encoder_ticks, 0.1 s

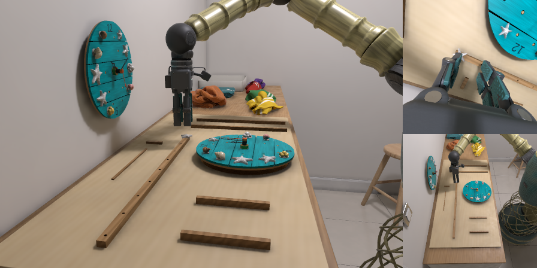R joints 133 35 39 98 -56 -66 47, 771 -236 92, -1 1 -100, 12 99 1, 44. Torso joints 472. Base. Camera 775 708 317, -6 -96 -28, -100 6 -1
3561,2448,2490,3166,1411,1292,2580,44,472,0,0,2048

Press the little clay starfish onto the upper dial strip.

3546,2460,2478,3154,1394,1300,2556,44,473,0,0,2048
